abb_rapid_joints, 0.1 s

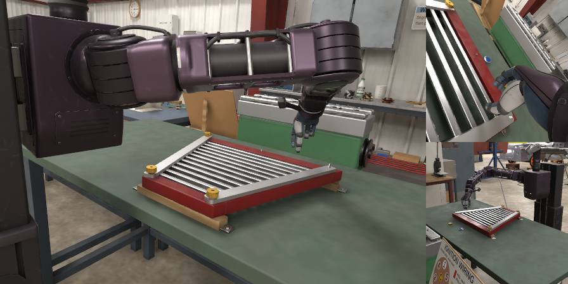R joints 104 46 -116 85 103 -38 -3, 594 -182 115, 0 0 -100, 81 59 0, 37, tips 12 14 104, 19 64 105, 5 64 105, -8 34 55, -18 33 49. Torso joints 651. Base. Camera -151 -586 335, 68 68 -27, 72 -69 7
MoveAbsJ [104.0,46.3,-116.4,84.7,103.0,-38.3,-2.6], vmax, fine, tool0;
g_MoveTo 37.3;
Set_thumb [12.2,14.2,104.3];
Set_index [19.5,64.0,105.5];
Set_middle [5.2,64.2,105.2];
Set_ring [-8.1,33.7,55.5];
Set_little [-18.2,33.2,49.5];
Set_torso [651.1];
Set_base [0.0,0.0,0.0];

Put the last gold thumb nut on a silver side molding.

MoveAbsJ [104.2,46.4,-116.5,85.0,102.7,-38.2,-2.3], vmax, fine, tool0;
g_MoveTo 37.7;
Set_thumb [12.4,14.0,104.5];
Set_index [19.4,63.9,105.5];
Set_ring [-8.2,33.7,55.6];
Set_little [-18.1,33.2,49.3];
Set_base [47.6,-23.8,3.6];
